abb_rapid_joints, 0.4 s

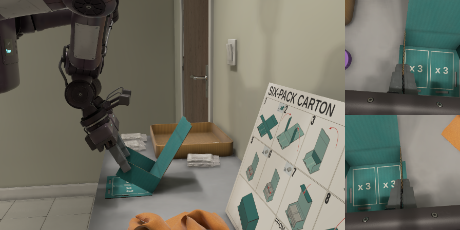R joints 99 26 -124 127 -67 -40 12, 400 -115 79, 48 -4 -88, -6 -100 1, 2. L joints 101 8 -123 117 -63 -31 13, 408 21 74, 46 -3 -89, -6 -100 0, 1. Torso joints 746. Base. Camera 359 -986 373, 18 97 -19, 98 -19 -2
T_ROB_R: MoveAbsJ [98.5,26.3,-124.2,127.3,-67.1,-39.8,12.0], vmax, fine, tool0;
T_ROB_R: g_MoveTo 1.9;
T_ROB_L: MoveAbsJ [100.7,8.2,-123.4,117.3,-62.7,-31.1,13.1], vmax, fine, tool0;
T_ROB_L: g_MoveTo 1.3;
Set_torso [745.6];
Set_base [0.0,0.0,0.0];

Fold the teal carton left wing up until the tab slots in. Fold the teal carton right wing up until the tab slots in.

T_ROB_R: MoveAbsJ [92.8,24.5,-127.2,125.5,-64.1,-44.5,11.8], vmax, fine, tool0;
T_ROB_R: g_MoveTo 5.1;
T_ROB_L: MoveAbsJ [95.9,5.8,-126.3,116.5,-61.8,-35.7,15.0], vmax, fine, tool0;
T_ROB_L: g_MoveTo 5.0;
Set_base [0.0,0.1,0.0];
